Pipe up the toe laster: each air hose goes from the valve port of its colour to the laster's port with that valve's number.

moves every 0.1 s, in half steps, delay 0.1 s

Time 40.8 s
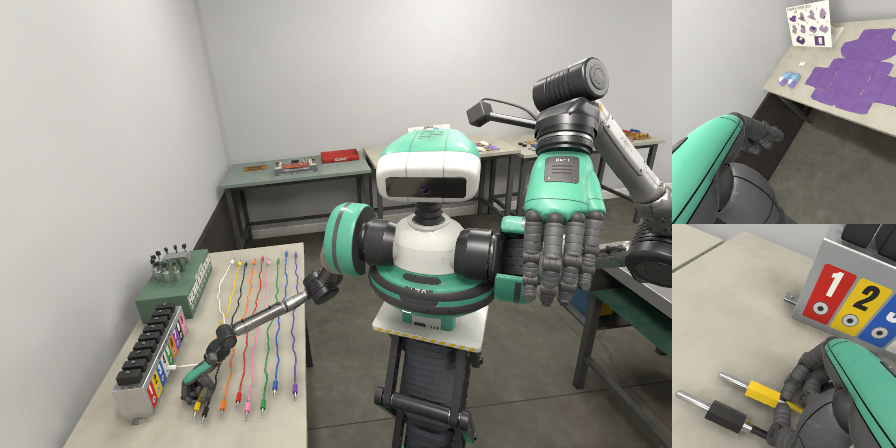C524 R375739470502594466400500494000t518536606i519553607m507544570r490540562l479540556e473679527 L556568355500600500543500590096t515512623i521394624m504394625r487393622l472396602e620584384

R500462500t503524483i505478483m500500497r500500497l501501498
R500452500t502521486i504480486m500500497l500501498
R500452500t502517490i504483489m500500497r500501497l500500498
R500466500t501514492i503486491m500500497l500500498
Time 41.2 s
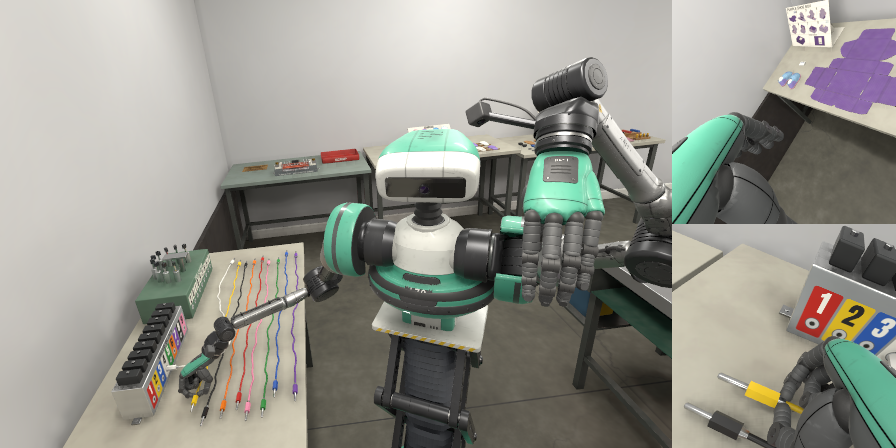C524 R375730470502594466400500494000t518536606i519553608m507544566r490540559l479540553e473678529 L556568355500600500543500590096t515512623i521394624m504394625r487393622l472396602e620584384

R500484500t501515492m500500497r500501497l500501498
hold
hold
Rm500501499r499501499l500501499
R498494501497506499500
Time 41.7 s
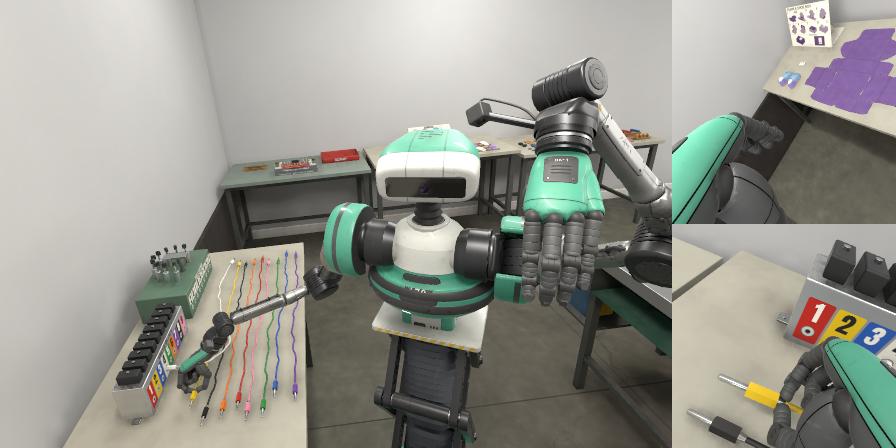C524 R375728470502594466400500494000t518536607i519553608m507544563r490541557l478541551e473677529 L555568355500600500543500590096t515512623i521394624m504394625r487393622l472396602e620584384

R496488500497514499500
R496482500499524498500
R495478503499530498500
R493478503499536498500t501517490i503484489r500501500
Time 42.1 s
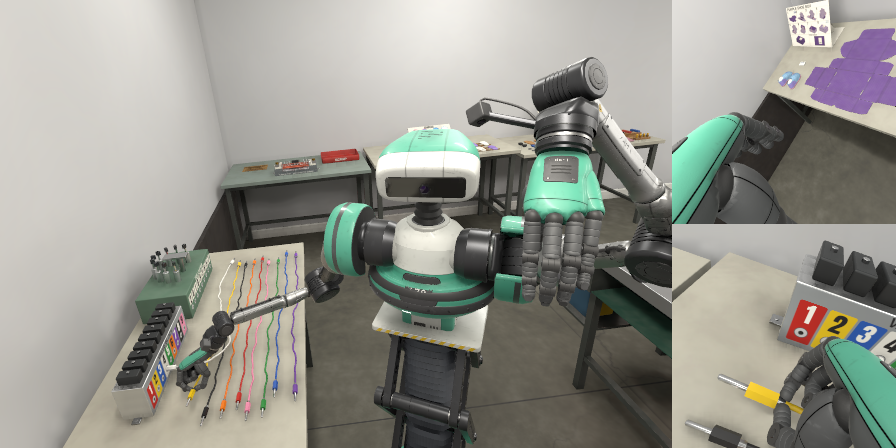C524 R374726470498594465400501507000t518536607i519553608m507545563r490542556l478542551e475680526 L556568355500600500543500590096t515512623i521394624m504394625r487393622l472396602e620584384

R494480505498538496500t501516491i503485490
R495482507498536496500t502518489i504483488
R494486510499536498500i503483489r500501499
R495490509499536498500t502515492i503486491e501512471
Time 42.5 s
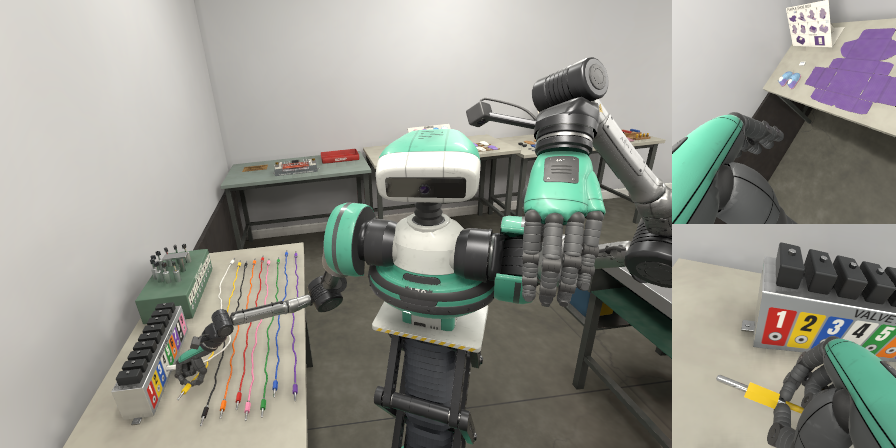C524 R372721472491593465406503534000t518536606i519553608m507545563r490543556l478542551e476685519 L556568355500600500543500590096t515512623i521394624m504394625r487393622l472396602e620584384

R495492509498536496500t501516491i503484490e498510472
R496494511498536496500i503485490
R496498511499536498500t502517490
R496500511499536498500t502515491i503486490
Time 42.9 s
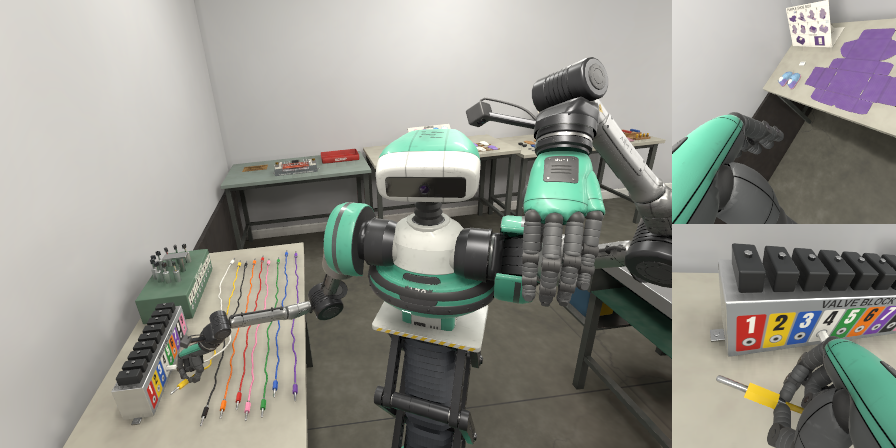C524 R371720474483593467419506558000t518536607i519553608m507545563r490543555l478542551e476687512 L556568355500600500543500590096t515512623i521394624m504394625r487393622l472396602e620584384

R497504512498536496500
R497506512498536496500
R496506511498536496500
R496508511498538496500
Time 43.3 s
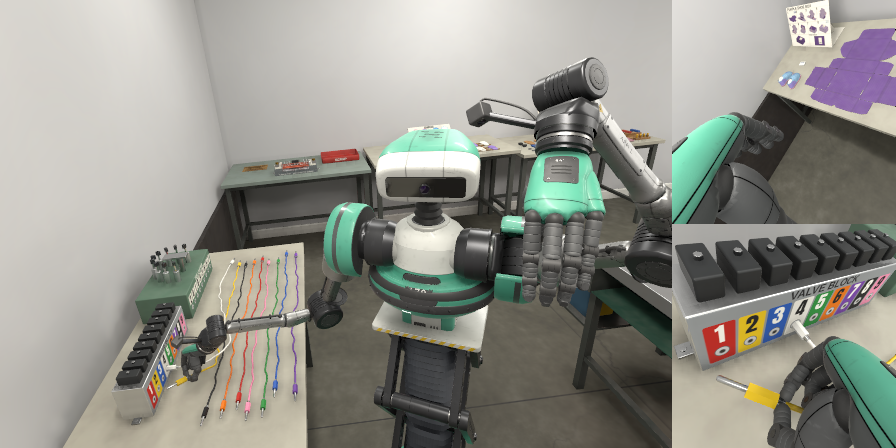C524 R370721477476593471438508578000t518536607i519553608m507545563r490543555l478542551e474689504 L556568355500600500543500590096t515512623i521394624m504394625r487393622l472396602e620584384

R494510512499538498500
R494514510499536498500
R494516510498536496500e480496472
R494518510498536496500
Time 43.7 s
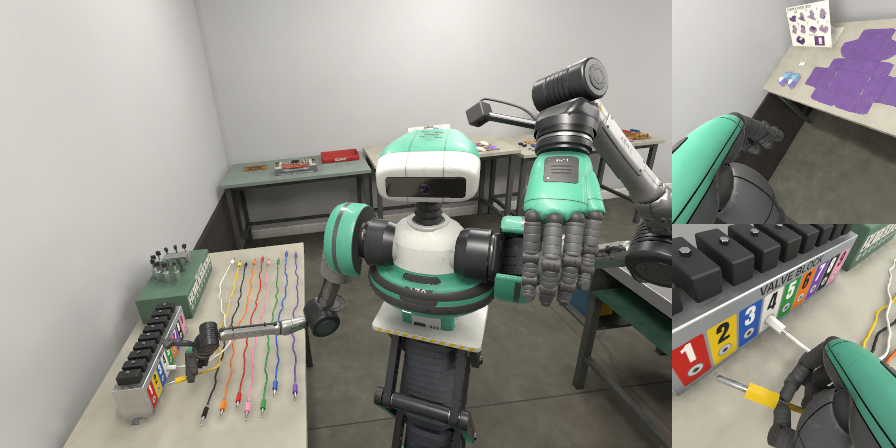C524 R368724480471593477462510592000t518536607i519552608m507545563r490543555l478542551e471689497 L556568355500600500543500590096t515512623i521394624m504394625r487393622l472396602e620584384

R491518509499536498500
R488522508499534498500
R484530508499528498500
R483534506499518498500
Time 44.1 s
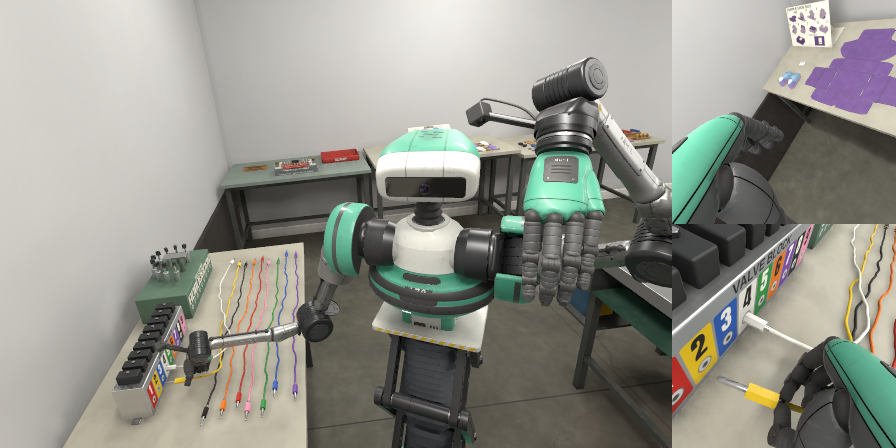C524 R366728482467593484487512598000t518536607i519552608m507545563r490543555l478542551e466687490 L556568355500600500543500590096t515512623i521394624m504394625r487393622l472396602e620584384

R484530503499508498500t502517490i504484489
R488520503t502520488i504482487
R494508501t501516491i503485490
Rt502515491
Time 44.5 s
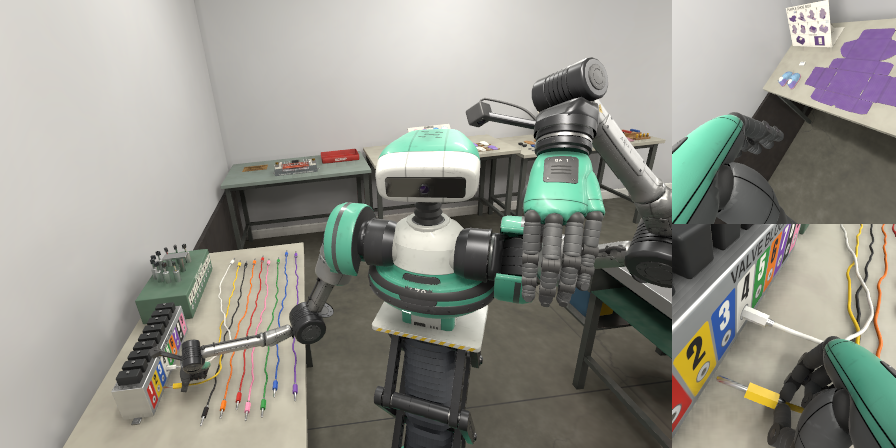C524 R363734483467593486493513599000t518536607i519552608m507545563r490543555l478542551e463685488 L555568355500600500543500590096t515512623i521394624m504394625r487393622l472396602e620584384

Ri503486490
hold
R496500500
R487496500
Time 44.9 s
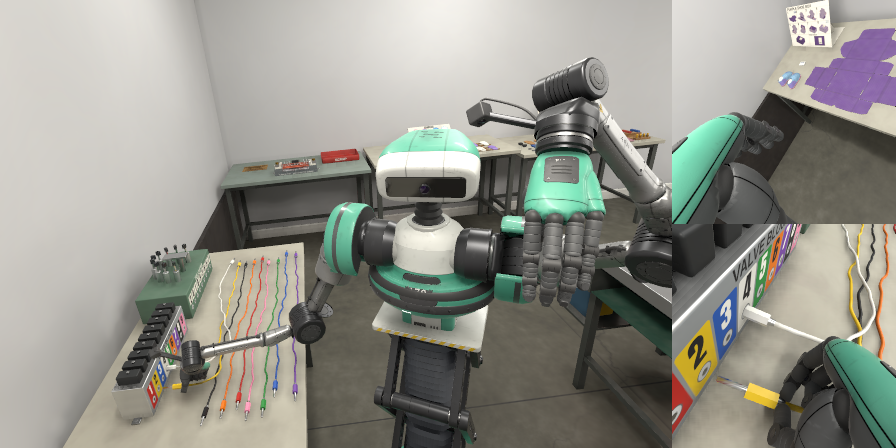C524 R362734482467593486493513599000t518536607i519553608m507545563r490543555l478542551e462685488 L556568355500600500543500590096t515512623i521394624m504394625r487393622l472396602e620584384

R482496500
R482498500
R484496499
R487494495
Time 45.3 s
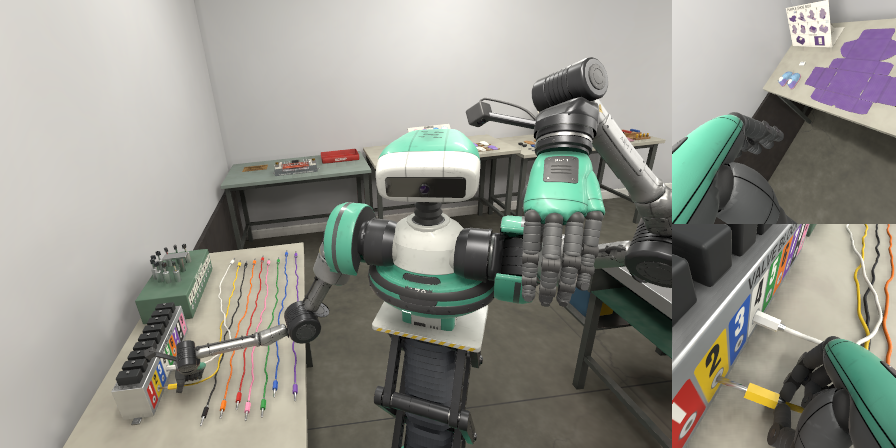C524 R359734482467593486493513599000t518536607i519553608m507545563r490543555l478542551e459683487 L555568355500600500543500590096t515512623i521394624m504394625r487393622l472396602e620584384

R490492494
hold
hold
hold
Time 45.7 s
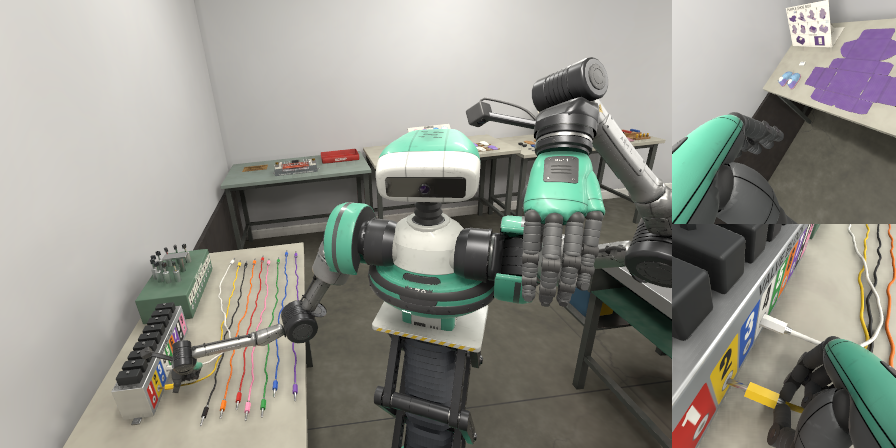C524 R357733481467593486493513599000t518536607i519553608m507545563r490543555l478542551e457682486 L556568355500600500543500590096t515512623i521394624m504394625r487393622l472396602e620584384

R488500499
R479500499
R471494496t502517490i503484489
R466490494t503520488i504482487
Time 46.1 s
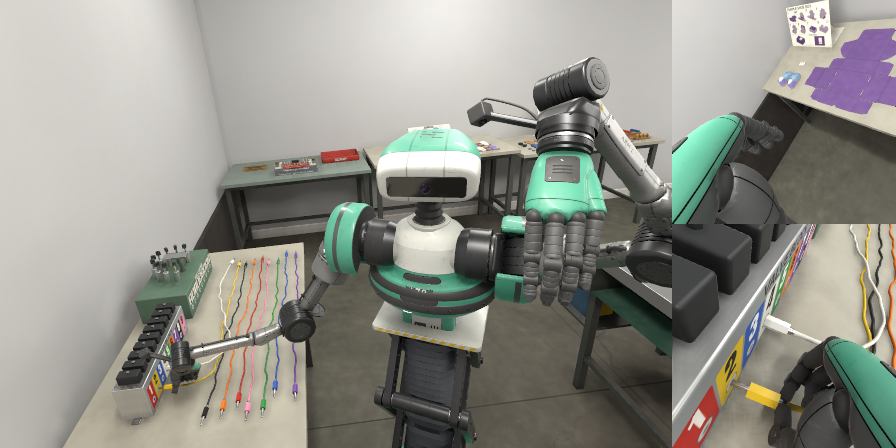C524 R355733481467593486493512599000t517536606i519553608m507545563r490543555l478542550e455680485 L556568355500600500543500590096t515512623i521394624m504394625r487393622l472396602e621584384

R471492494t503522486i505480485
R468488493t504524483i505477482
R469490495t504527480i506476479
R476492496t505529478i507474476
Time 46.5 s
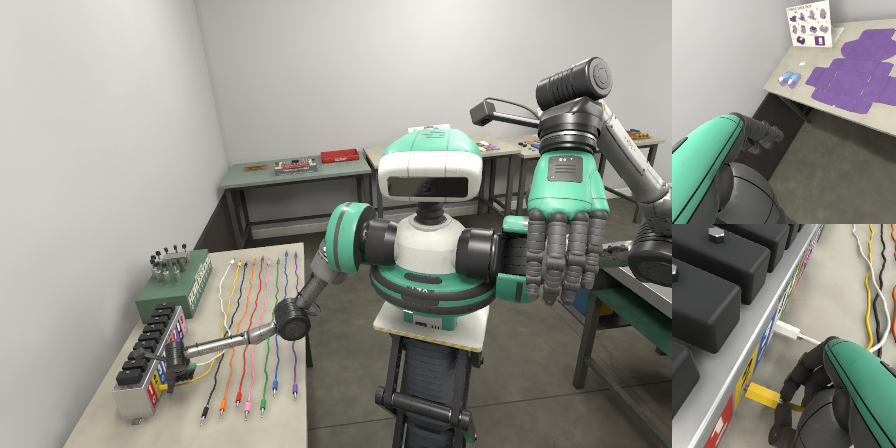C524 R352732481468594486493512599000t517536607i519553608m507545563r490543555l478542550e452678484 L556568355500600499543500590096t515512623i521394624m504394625r487393622l472396602e621584384

R486496498
R494500501i507473476
R501502502t505528477
R505502502
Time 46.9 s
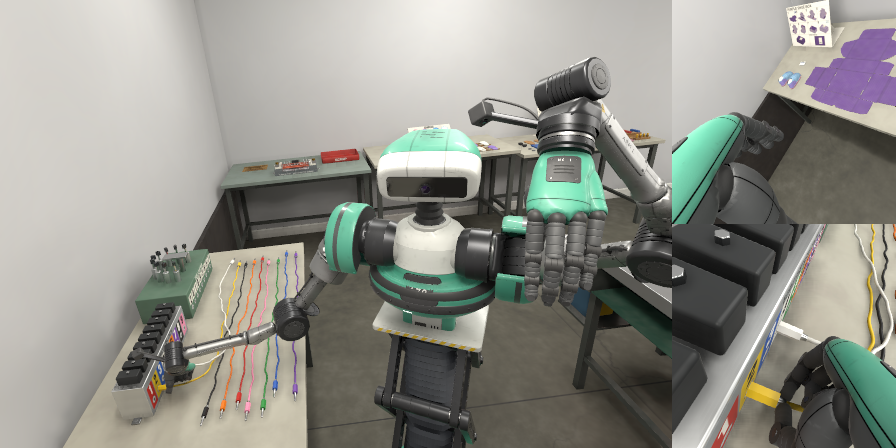C524 R352732481467593486493512599000t517537607i519553608m507545563r490543555l478542550e452678484 L556568355500600500543500590096t515512623i521394624m504394625r487393622l472396602e620584384

R505502502
R505502502
hold
hold
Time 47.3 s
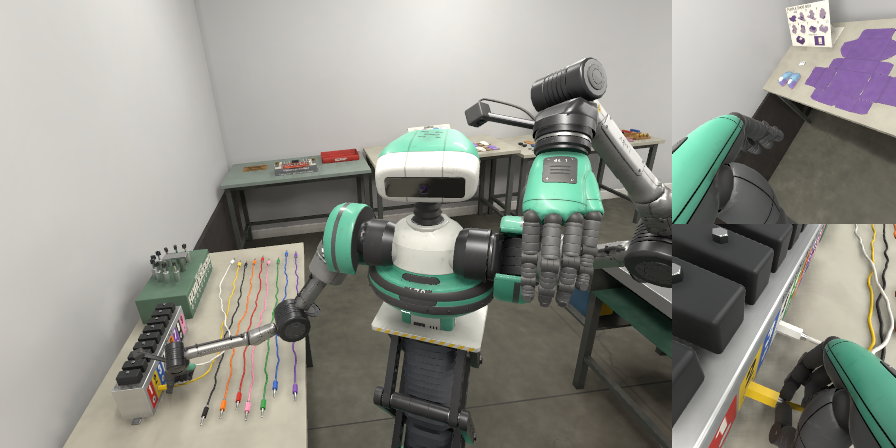C524 R352733481467593486493513599000t517537607i519553608m507545563r490543555l478542550e453679484 L555568355500600500543500590096t515512623i521394624m504394625r487393622l472396602e620584384

Rt505528478
Rt504521485i505480484m500500502r500499502l500499501
Rt501507495i501495495m500499506r500498507l501498505
Rt500496500i499508499m499499510l501498506
Rt500494501i499510499m499499505r500498508l501498507
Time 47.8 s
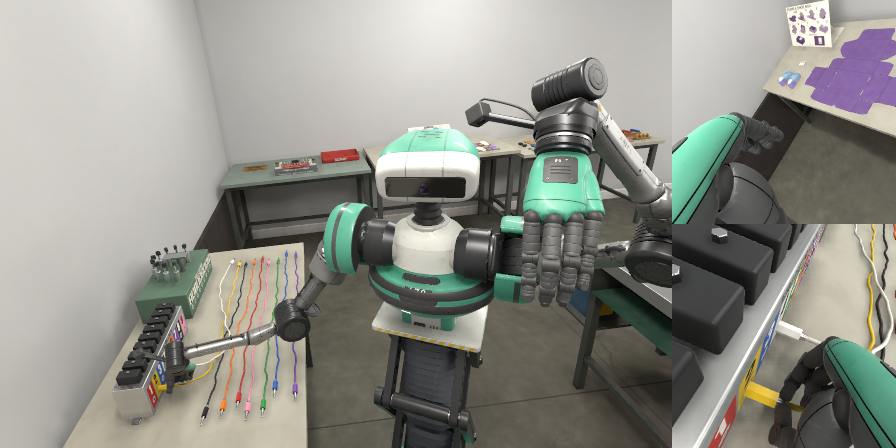C524 R352733481467593486493513599000t518536606i519555607m507544568r490541561l479540555e453679484 L555568355500600500543500590096t515512623i521394624m504394625r487393622l472396602e620584384

Rt500494501i499510500m500500502
Rt500496500i499505501m500500502
Rt500499499i500501500l500500501
R500496500t500501499i500499500m500500503
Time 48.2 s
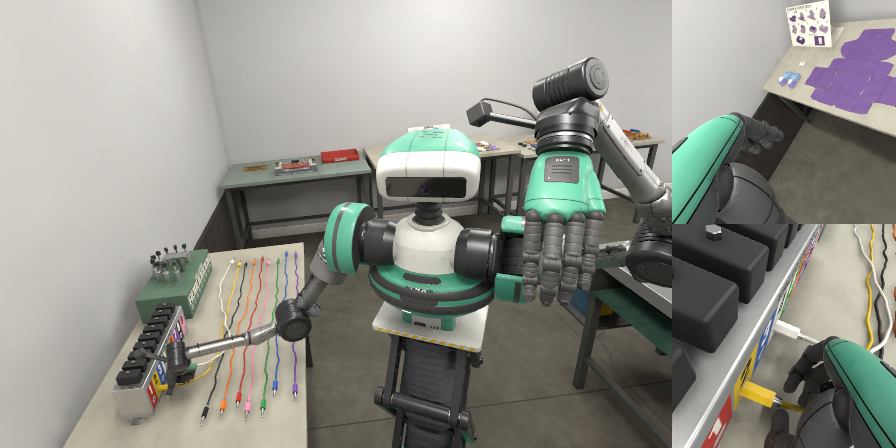C524 R353733481467593486493513599008t518530607i518564608m506543572r490540566l479539559e453679485 L556568355500600500543500590096t515512623i521394624m504394625r487393622l472396602e621584384

R504480498m500500502
R510460497500498500500
R517448499501482502500
R522446496504466503500e535524541
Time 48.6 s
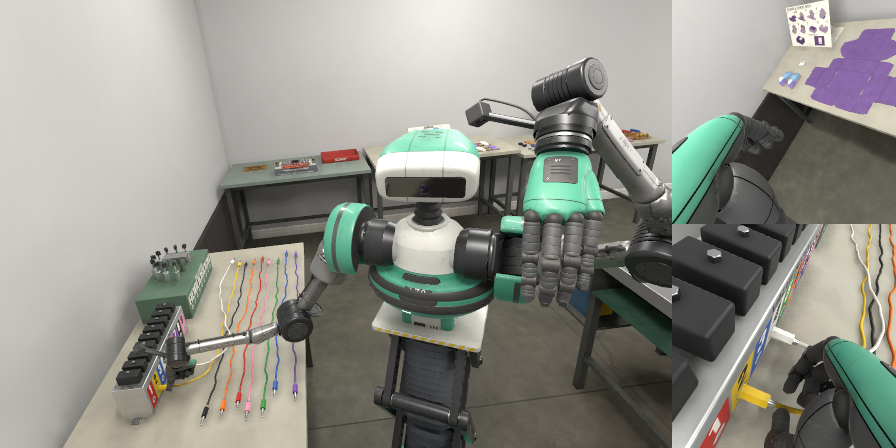C524 R355726481467593484487512598007t518531606i518563608m506543574r490540566l479539559e456681487 L555568355500600500543500590096t515512623i521394624m504394625r487393622l472396602e620584384

R524454495504456503500
R525464492502448504500
R529474491502446504500
R534478488502448504500
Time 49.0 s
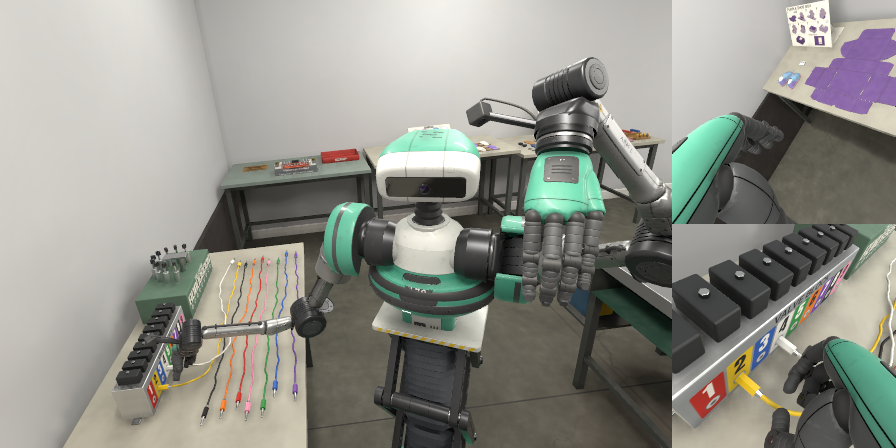C524 R361717479472593475452509587007t518531606i518563608m506543574r490540566l479539559e466686498 L556568355500600500543500590096t515512623i521394624m504394625r487393622l472396602e620584384

R540486485502448504500
R541492485504446503500e544504559
R543498484504446503500e543498562
R547506482502448504500e544496559
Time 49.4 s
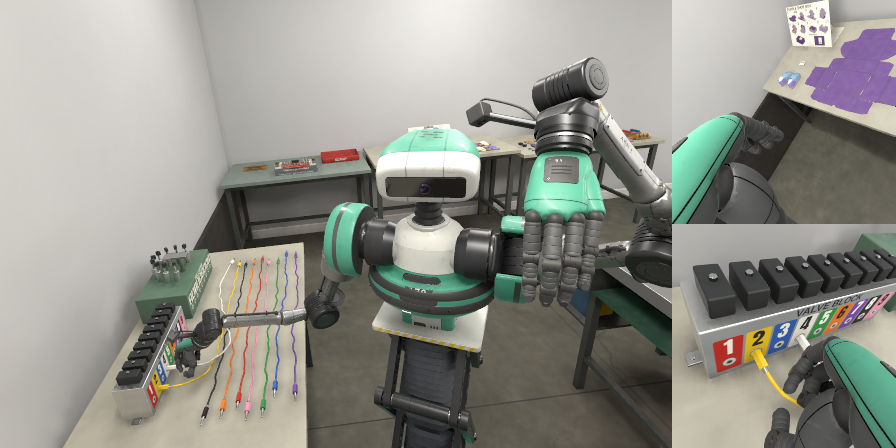C524 R370715475482593469422506562007t518531606i518563608m506543574r490540566l479539559e475687510 L556568355500600500543500590096t515512623i521394624m504394625r487393622l472396602e620584384

R547516482502448504500
R547522482502446504500
R543530484502446504500
R540538485502448504500
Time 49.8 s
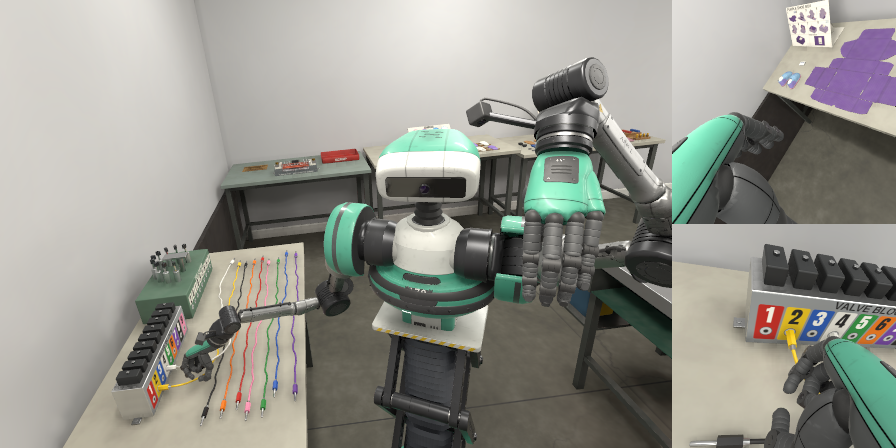C524 R381720471493594465404502526007t518531606i518563608m506543574r490540566l479539559e483685522 L556568355500600500543500590096t515512623i521394624m504394625r487393622l472396602e620584384

R532544487502450504500
R524548491501454502500
R513544494501470502500
R505538497500488500500
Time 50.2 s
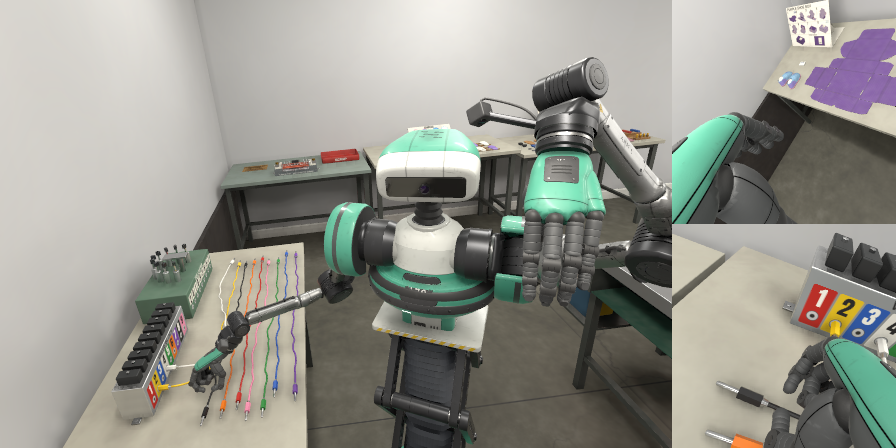C524 R387729469502594466400500495007t518531606i518563608m506543574r490540566l479539559e484680530 L556568355500600500543500590096t515512623i521394624m504394625r487393622l472396602e620584384

R502522499
hold
R500500500500500500500
hold
R499500498
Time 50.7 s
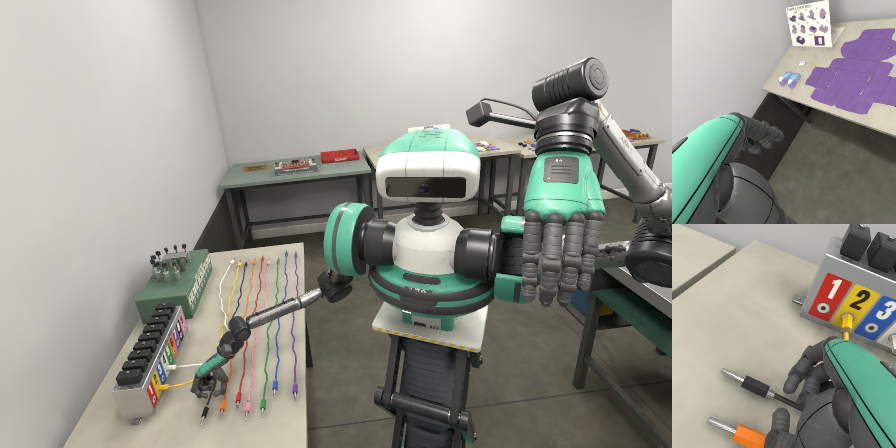C524 R387732469503594466400500493007t518531606i518563608m506543574r490540566l479539559e484681530 L556568355500600500543500590096t515512623i521394624m504394625r487393622l472396602e620584384

R493500486500502500500
R485502474500504500500
R483510468500506500500
R484518468500508500500
